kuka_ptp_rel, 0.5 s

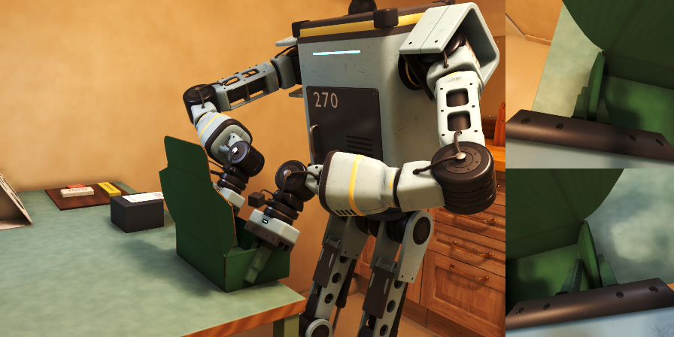R joints 80 19 -108 102 28 -74 103, 459 -48 843, 57 1 -82, -2 -100 -2, 29. L joints 53 39 -75 108 19 -73 72, 465 168 827, 54 0 -84, 0 -100 0, 9. Torso joints 505. Base. Camera 923 894 1205, -53 -83 -19, -84 54 2

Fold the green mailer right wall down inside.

R: PTP_REL {A1 0.36, A2 0.26, A3 -0.84, A4 0.16, A5 -0.06, A6 -0.64, A7 -0.17}
R: GRIP(14.3)
L: GRIP(0.0)
